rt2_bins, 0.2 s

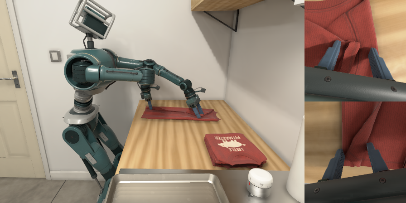R 362 150 858, 21 17 -96, 14 -98 -14, 44. L 681 -10 856, 44 -24 -87, -48 -88 -1, 55. Base. Camera 400 -1156 1329, -2 95 -32, 100 1 -1

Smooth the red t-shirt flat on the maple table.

0 128 128 128 128 128 128 152 124 122 128 128 128 128 138 128 128 128
